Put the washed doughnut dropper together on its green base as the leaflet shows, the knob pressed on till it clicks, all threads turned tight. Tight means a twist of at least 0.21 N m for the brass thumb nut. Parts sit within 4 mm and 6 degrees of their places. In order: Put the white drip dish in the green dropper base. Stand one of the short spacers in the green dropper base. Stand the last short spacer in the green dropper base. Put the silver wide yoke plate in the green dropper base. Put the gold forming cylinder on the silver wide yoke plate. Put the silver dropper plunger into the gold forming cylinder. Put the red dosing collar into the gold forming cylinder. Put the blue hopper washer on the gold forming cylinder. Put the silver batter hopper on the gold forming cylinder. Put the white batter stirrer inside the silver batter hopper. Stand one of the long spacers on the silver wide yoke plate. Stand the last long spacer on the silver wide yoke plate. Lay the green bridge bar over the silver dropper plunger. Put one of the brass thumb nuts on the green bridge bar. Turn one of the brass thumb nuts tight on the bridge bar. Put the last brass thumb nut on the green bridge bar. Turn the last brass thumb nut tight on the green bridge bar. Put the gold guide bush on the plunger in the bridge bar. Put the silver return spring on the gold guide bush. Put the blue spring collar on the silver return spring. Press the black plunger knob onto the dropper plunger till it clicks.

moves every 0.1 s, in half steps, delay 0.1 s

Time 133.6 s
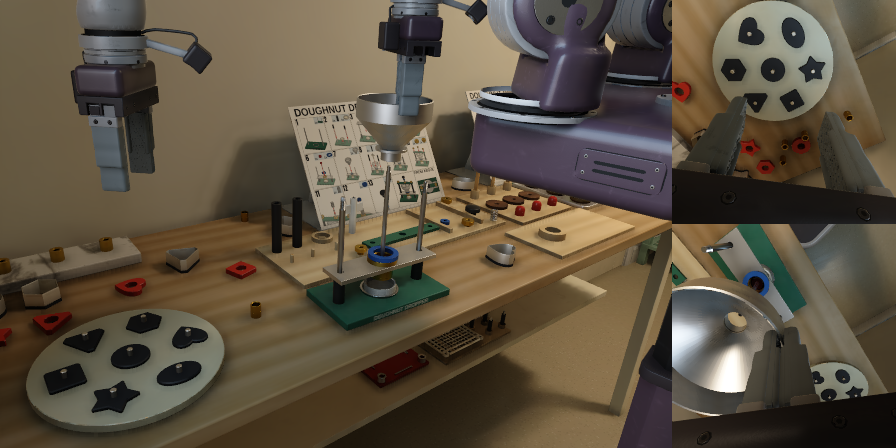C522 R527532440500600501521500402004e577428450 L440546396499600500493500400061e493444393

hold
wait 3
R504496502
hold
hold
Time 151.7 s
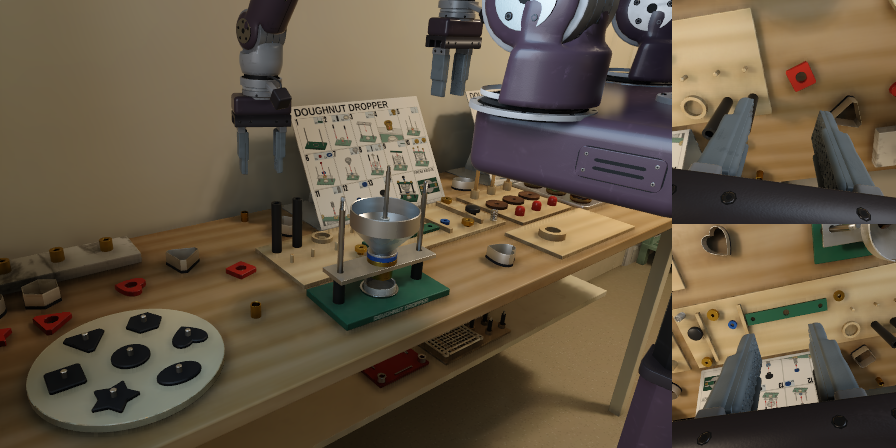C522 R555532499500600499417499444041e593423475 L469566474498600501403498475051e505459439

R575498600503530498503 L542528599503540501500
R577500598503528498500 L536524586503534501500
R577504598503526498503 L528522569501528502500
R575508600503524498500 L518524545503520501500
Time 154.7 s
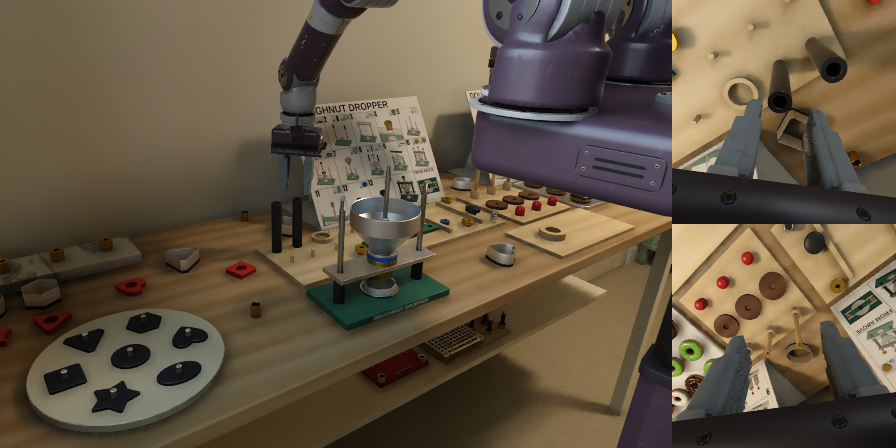C522 R605546569501600500401501488059e611444517 L482586504498600502401498513037e512485455

L501524497
L501510497
hold
hold
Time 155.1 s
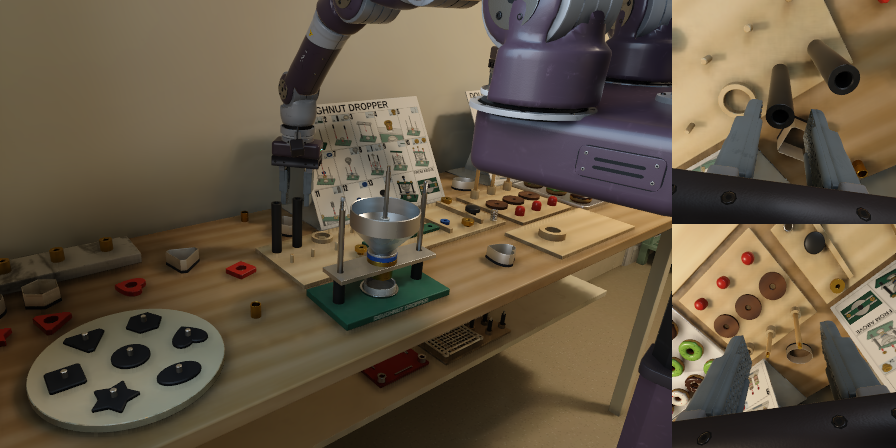C522 R605546569501600500401501488059e611444517 L482591504498600502401498513037e511491456

L501498497501500502479
hold
hold
hold
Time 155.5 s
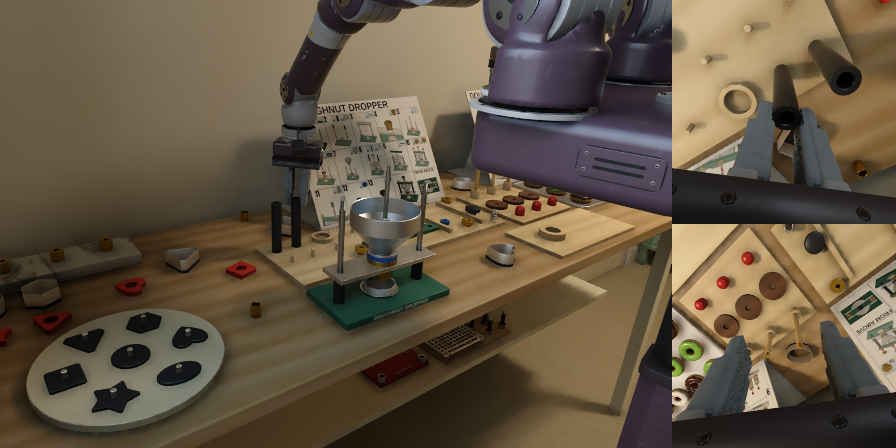C522 R605546569501600500401501488059e611444517 L482591504498600503401497513021e512490456

hold
L498498497500500500494
hold
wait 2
L499476498
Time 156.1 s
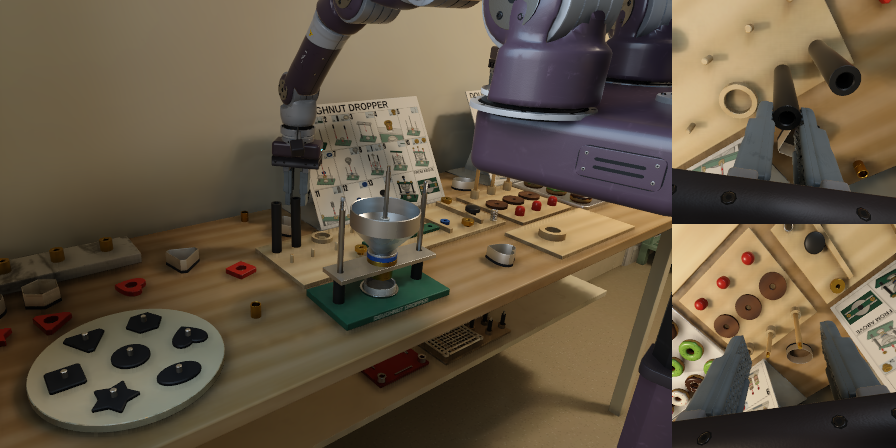C522 R605546569501600500401501488059e611444517 L482591504498600503401498513020e511491456

L502454496
L516442488501504502500
L535442476500508500500
L557440463497512499500
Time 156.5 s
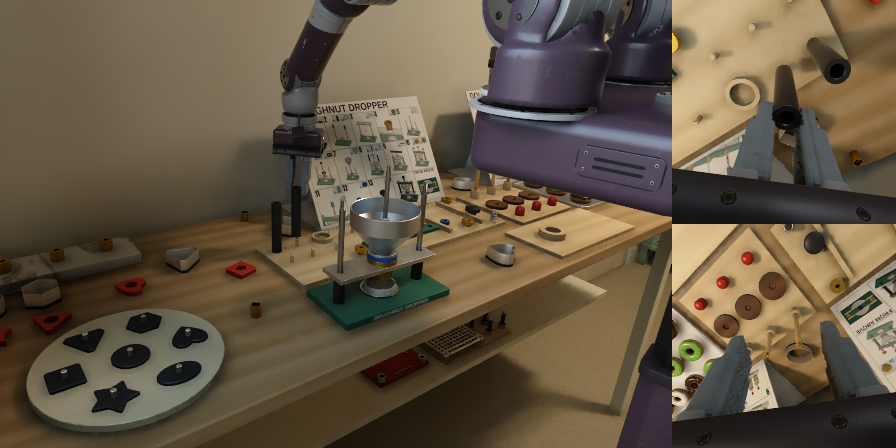C522 R605546569501600500401501488059e611444517 L483584503497600503401497514020e512482455

L575436454497516499500
L587432447499520498500
L589432443499522498500
L589432443497522499500
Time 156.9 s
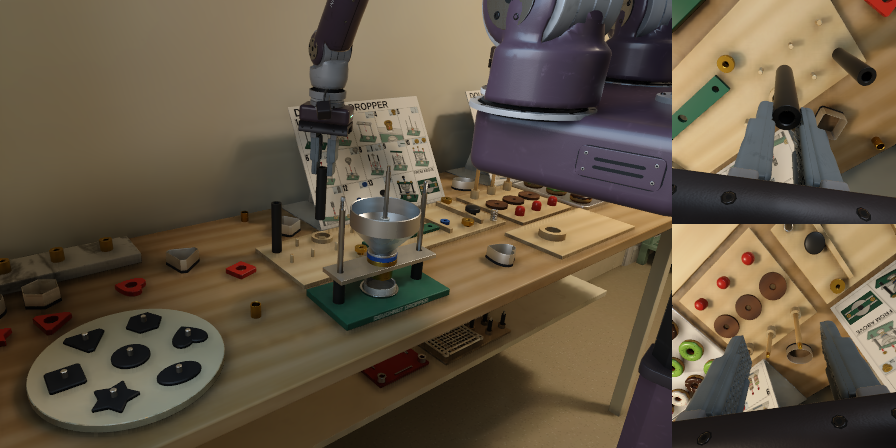C522 R605546569501600500401501488059e611444517 L498570495497600504403496526020e521461451

L589430443496524498500
L589430443498526497500
L590432445499526498500
L589434446497526499500
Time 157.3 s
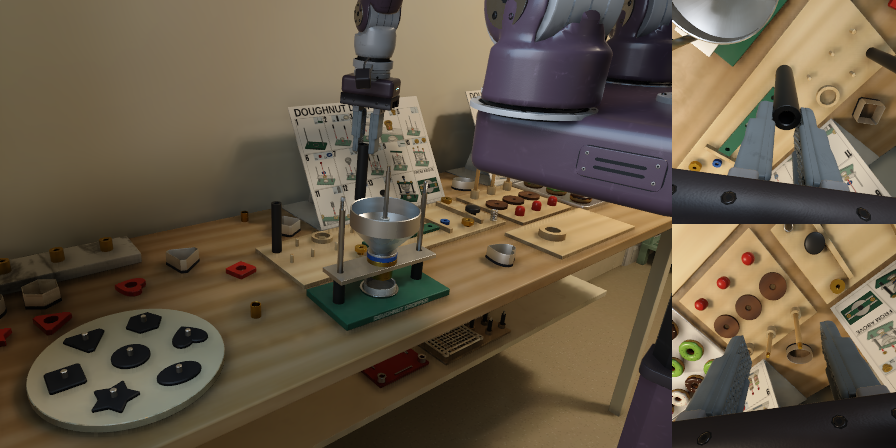C522 R605546569501600500401501488059e611444518 L518555483497600504410496543020e534442441

L583438447496528498500
L571446454498526497500
L557458463499522498500
L540480473499516498500
